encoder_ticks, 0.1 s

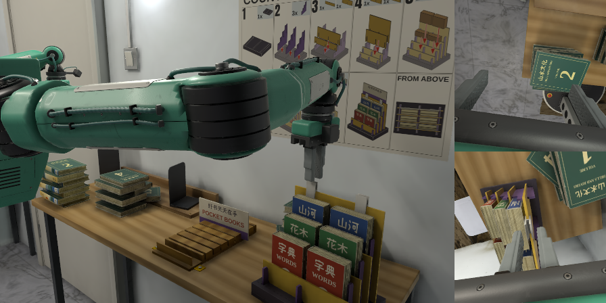R joints 109 76 -103 93 95 -93 -70, 542 -549 1043, 1 1 -100, 100 -7 1, 19. L joints 131 85 -115 114 -81 103 -151, 442 490 1096, 1 0 -100, 0 -100 0, 110. Torso joints 628. Base. Camera -147 -945 1283, 70 67 -24, 69 -73 -1
3283,2917,871,3105,3127,984,1255,19,3542,3017,735,3342,1129,3214,329,110,628,0,0,2048

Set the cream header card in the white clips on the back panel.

3330,2899,847,3113,3146,965,1275,19,3543,3016,736,3341,1130,3216,328,110,626,0,0,2048
